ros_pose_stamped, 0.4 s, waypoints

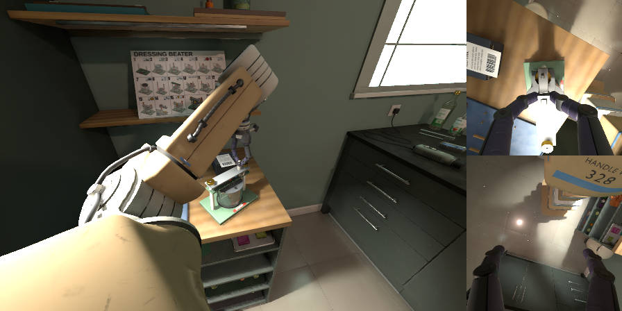R 256 -203 425, 0 0 -100, 0 100 0, 126, tips 0 -74 146, 0 74 147. L 373 574 188, 1 1 -100, 20 -98 -1, 14, tips 0 15 145, 0 -16 146. Base. Head 61 31. Camera 62 80 567, 42 75 -52, 87 -49 0
right_pose: {position: {x: 0.2563, y: -0.2025, z: 0.4251}, orientation: {x: 0.000, y: -1.000, z: 0.000, w: 0.001}}
right_gripper: {position: 0.1261}
right_thumb: {thumb_x: 0.0000, thumb_y: -0.0744, thumb_z: 0.1461}
right_index: {index_x: 0.0000, index_y: 0.0737, index_z: 0.1467}
left_pose: {position: {x: 0.3727, y: 0.5743, z: 0.1879}, orientation: {x: -0.995, y: -0.101, z: -0.005, w: 0.005}}
left_gripper: {position: 0.0143}
left_thumb: {thumb_x: 0.0000, thumb_y: 0.0151, thumb_z: 0.1455}
left_index: {index_x: 0.0000, index_y: -0.0157, index_z: 0.1462}
base: {forward: 0.0000, left: 0.0000, turn_left: 0.000}
head: {pan: 1.060, tilt: 0.543}

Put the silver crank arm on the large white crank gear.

right_pose: {position: {x: 0.2563, y: -0.2024, z: 0.4251}, orientation: {x: 0.000, y: -1.000, z: 0.001, w: 0.000}}
right_index: {index_x: 0.0000, index_y: 0.0736, index_z: 0.1468}
left_pose: {position: {x: 0.3728, y: 0.5743, z: 0.1876}, orientation: {x: -0.995, y: -0.101, z: -0.005, w: 0.005}}
left_gripper: {position: 0.0238}
left_thumb: {thumb_x: 0.0000, thumb_y: 0.0197, thumb_z: 0.1456}
left_index: {index_x: 0.0000, index_y: -0.0207, index_z: 0.1465}
head: {pan: 1.060, tilt: 0.540}
